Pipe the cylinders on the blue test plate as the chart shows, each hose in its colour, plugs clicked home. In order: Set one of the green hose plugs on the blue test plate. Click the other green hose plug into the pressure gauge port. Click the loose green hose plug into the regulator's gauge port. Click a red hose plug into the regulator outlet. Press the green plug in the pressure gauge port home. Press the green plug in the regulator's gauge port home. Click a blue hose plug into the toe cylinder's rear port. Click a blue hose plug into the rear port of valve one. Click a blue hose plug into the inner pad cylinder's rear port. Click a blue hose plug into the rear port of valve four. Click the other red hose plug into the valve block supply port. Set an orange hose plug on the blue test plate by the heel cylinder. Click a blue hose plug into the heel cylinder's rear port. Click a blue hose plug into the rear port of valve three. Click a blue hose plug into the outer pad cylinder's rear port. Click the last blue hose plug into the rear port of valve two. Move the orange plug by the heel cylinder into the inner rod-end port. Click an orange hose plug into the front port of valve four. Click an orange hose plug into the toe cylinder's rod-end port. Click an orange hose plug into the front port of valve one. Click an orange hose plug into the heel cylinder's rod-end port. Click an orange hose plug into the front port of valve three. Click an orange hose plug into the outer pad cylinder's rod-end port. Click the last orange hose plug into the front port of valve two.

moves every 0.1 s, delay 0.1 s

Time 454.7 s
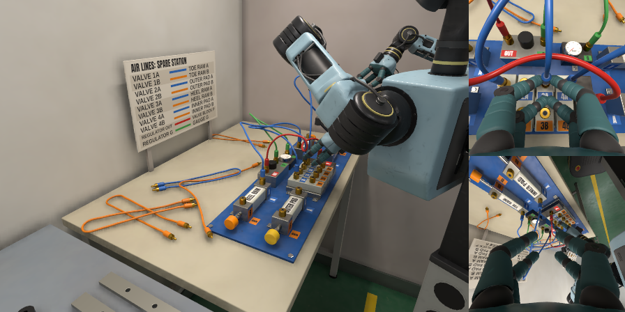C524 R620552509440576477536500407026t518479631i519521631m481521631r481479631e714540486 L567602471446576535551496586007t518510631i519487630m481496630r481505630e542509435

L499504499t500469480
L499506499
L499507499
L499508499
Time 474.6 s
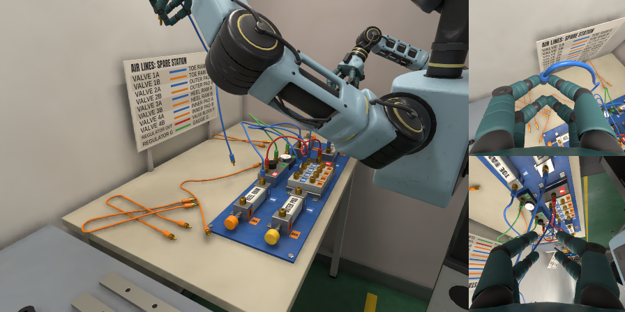C524 R594552505447576464556500417026t518479631i519521631m481521631r481479631e690541505 L463492443455567559579500561008t519508631i519484631m481495630r481505630e507509360

L459503523500498499500t500481490i500529485m500523485r500478486
L453515528499495498500t500478488i500533482m500527482r500473482
L458528527499491497500t500475485i500537477m500531477r500469477
L485539514498488497500t500472482i500541472m500534472r500466473
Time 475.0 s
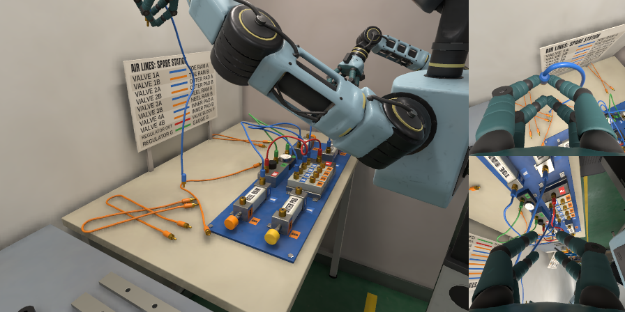C524 R594552505447576464556500417026t518479631i519521631m481521631r481479631e690541505 L451493450455568558579499562007t518508631i519484631m481495630r481505630e509507372

L515545498498486496500t500470479i500544468m500537468r500463468
L541549485498485496500t500468476i500547462m500540462r500461463
L557552480498483495500t500468477m500539463
L566552481498482494500
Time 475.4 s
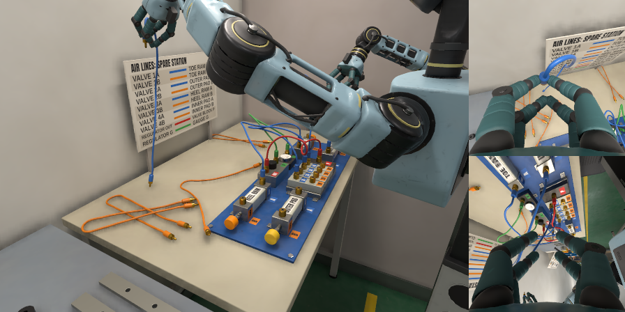C524 R594553505447576463556500417026t518479631i519521631m481521631r481479631e690541504 L451507453450571549569498573006t518507631i519484631m481496630r481505629e506512368

L570551484497481493500t501469478r500461464
L572550486497480493500e500503487
L572548486497478493500
L573547485497478494500
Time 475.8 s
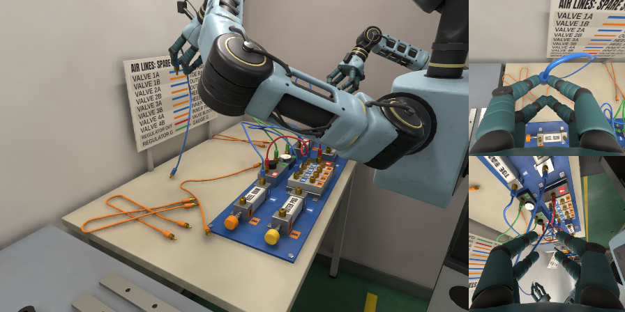C524 R594552505447576463556500417026t518479631i519521631m481521631r481479631e690541505 L473524447445575537551496586006t518507631i519484631m481496630r481505629e504517358

L573547485497477495500
L572548486497477496500e503489523
L571549487497477496500e509478528
L570550487497478497500e518466532
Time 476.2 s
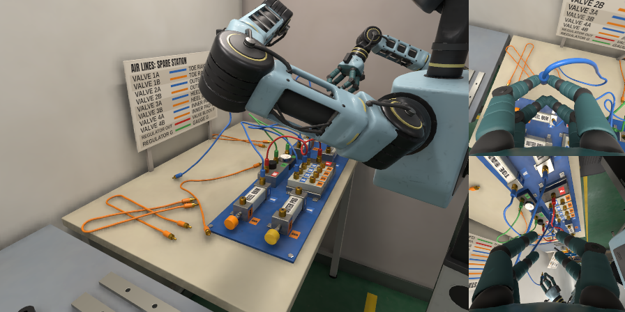C524 R594552505447576463556500417026t518479631i519521631m481521631r481479631e690541505 L497540442442578521528496596006t519507631i519484631m481496630r481505629e504515361

L569552487497478498500e525460538
L566554486497478499500e528465546
L564556485498479499500e528477556
L562559486498480500500
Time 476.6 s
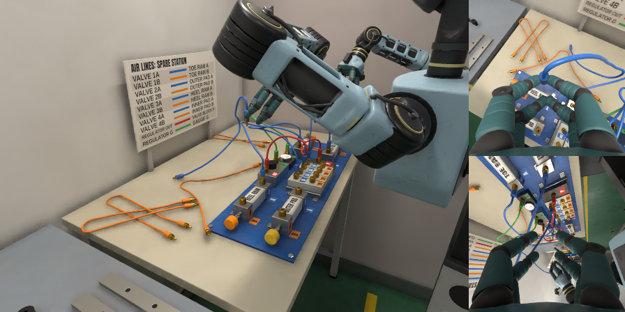C524 R594553505447576463556500417026t518479631i519521631m481521631r481479631e690541505 L519557439440580504504498600006t519507631i519484631m481496630r481505629e511504373

L561561486498482500500
L557562487499484500500
L553562488499487500500
L542555490500491500500
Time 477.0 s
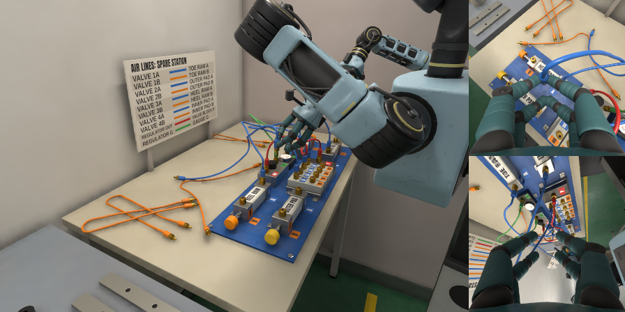C524 R594553505447576464556500417026t518479631i519521631m481521631r481479631e690541505 L539577434439579490483499599006t519507631i519484631m481496630r481505629e520502394

L530543492
L517528494
L509516495
L504508497
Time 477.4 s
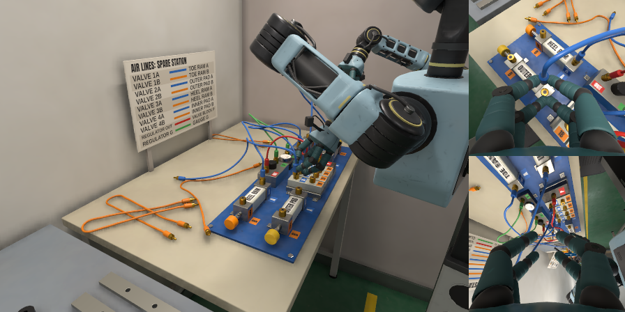C524 R594553505447576464556500417026t518479631i519521631m481521631r481479631e690541505 L550592432439578485475500597006t519507631i519484631m481496630r481505629e527509409

Lt499474483i501542471m500534472r500466473
L501501499500500499500t499479488i501535479m500528480r500472481
Lt499484492i502527486m500521487r500480488
Lt500485492i502527487m500520488
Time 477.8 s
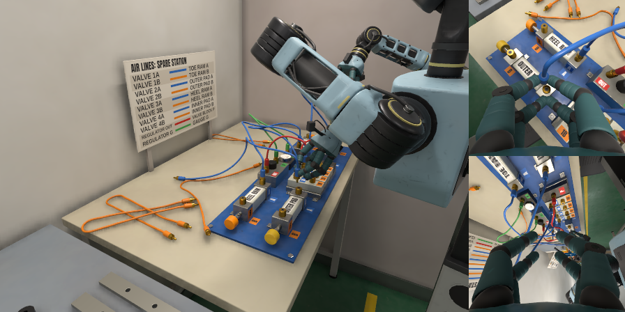C524 R594552505447576464556500417026t518479631i519521631m481521631r481479631e690541505 L551594432440579485475500597006t518507631i519484631m481495630r481505629e527510411

Li502527487r500480488
Li502527487
Lt500484492i502527487
Li501527487
L501500499500500501500i501527487
L502502500i501527487
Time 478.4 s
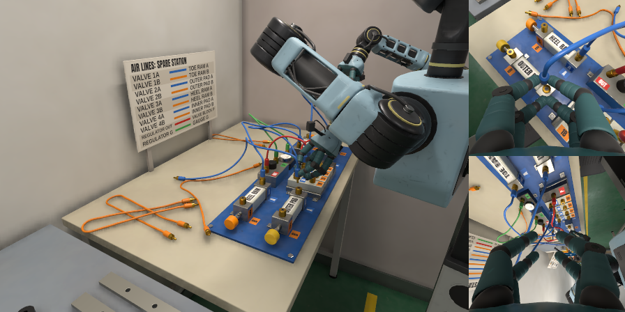C524 R594553505447576463556500417026t518479631i519521631m481521631r481479631e690541505 L552594432441579485475500597007t518507631i519484631m481495630r481505630e527510410

L504506501501500503500i501527487
L506509502503500505500i501527487
L506510502503500506500i501527487
L505509502i501527487
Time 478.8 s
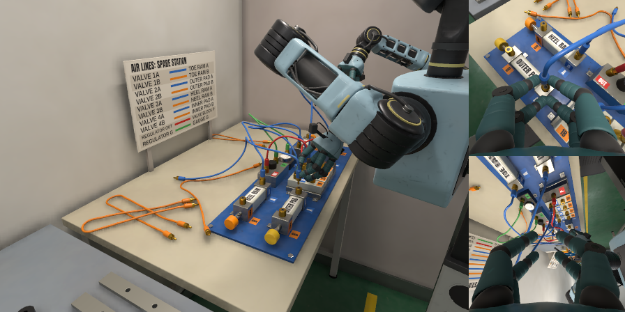C524 R594553505447576464556500417026t518479631i519521631m481521631r481479631e690541505 L553596432438577486475498597007t518507631i519484631m481495630r481505630e529511413

L503506501502500503500i501527487
L502503500i501527487
Li501527487
Li501527487
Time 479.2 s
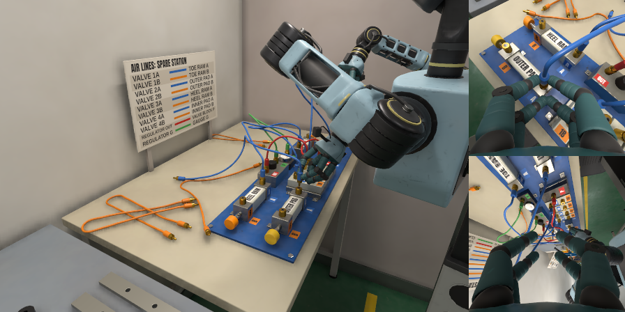C524 R594553505447576464556500417026t518479631i519521631m481521631r481479631e690541505 L554598433435575487475495597007t518507631i519484631m481495630r481505630e533512416

Li501527487
Li501527487
Li501527487
Li501527487
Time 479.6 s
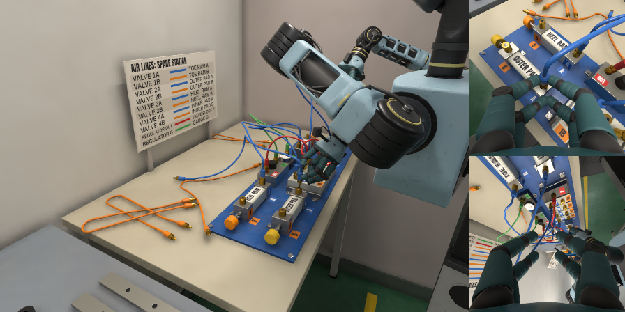C524 R594553505447576463556500417026t518479631i519521631m481521631r481479631e690541505 L554598433435575487475495597007t518507631i519484631m481495630r481505630e533512417

hold
L500501499
L500502499
L500503499
L500504499
L500504498
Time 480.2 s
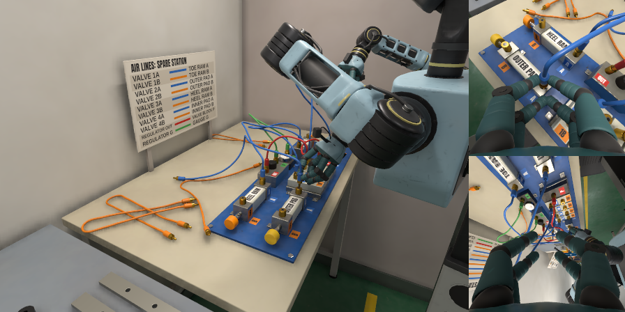C524 R594553505447576463556500417026t518479631i519521631m481521631r481479631e690541505 L554599433435575487475495597007t518507631i519484631m481495630r481505630e533512417

L500504498
hold
hold
Lt501489494i500519490
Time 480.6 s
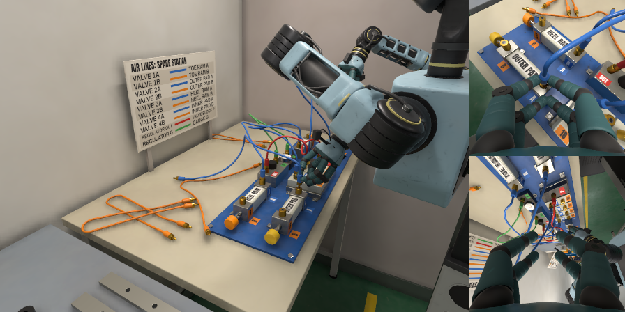C524 R594553505447576463556500417026t518479631i519521631m481521631r481479631e690541505 L554600433435575487475495597000t518502629i519491629m481495630r481505630e533513417

Lt501486492i500523487m500525484r500475484
Lt501483489i500527483m500529479r500471480
Lt500479486i500532478m500534473r500467474
Lt500477484i500534474m500536470r500464470
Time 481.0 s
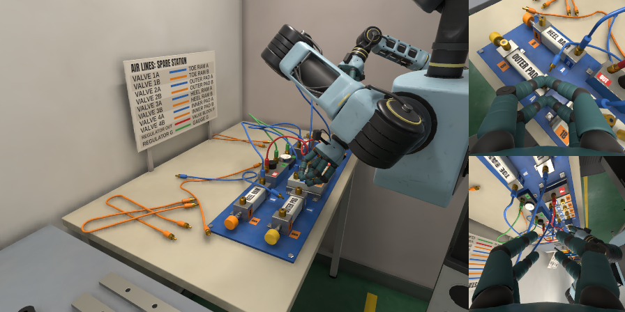C524 R594553505447576463556500417026t518479631i519521631m481521631r481479631e690541505 L554600433435575487475495597000t519502629i519492629m481495630r481505630e533513417

Lt500476483i500536471m500538466r500462467
Lt500475481i500537468m500539463r500462464
Lt500481486i500531477m500533472r500468473
Lt500486490i500523484m500526480r500475481
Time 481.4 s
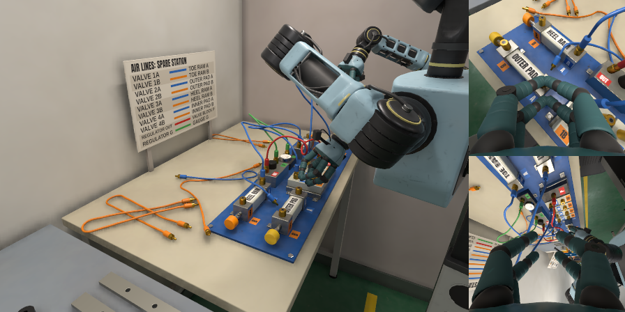C524 R594553505447576463556500417026t518479631i519521631m481521631r481479631e690541505 L554600433435575487475495597000t518501628i519492629m481495630r481505629e533513417

Lt500493495i500515491m500518488r500483489
Lt500499498i500505496m500508494r500492494
Lt500505502i500495501m500498500r500502500
Lt500509503i500492503m500494502r500507502
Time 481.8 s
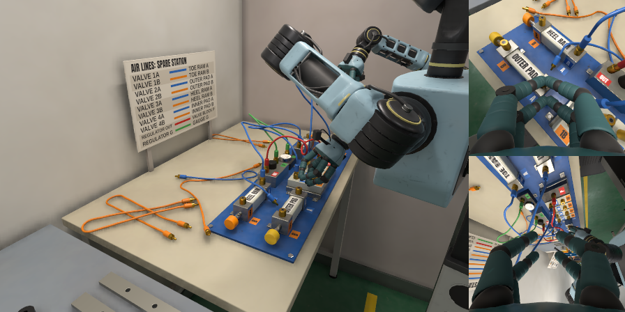C524 R594553505447576463556500417026t518479631i519521631m481521631r481479631e690541505 L554600433435575487475495597000t518503628i519492628m481495629r481505629e533513417

Lt500506503i500494503m500496502r500505502
Lt500503502m500497502r500504502
Li500500501m500499501r500501501
Lt500498500i500502500m500501500r500499500
